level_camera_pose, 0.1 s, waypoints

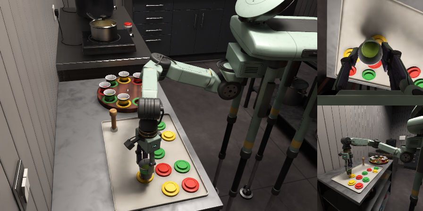R -10 746 701, -1 100 -1, -54 0 84, 51. Base. Camera 1657, 3 57 82, 100 -5 0
R498686425499600499446500584051 B500500500

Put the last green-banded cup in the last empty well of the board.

R495685452500600500447500585046
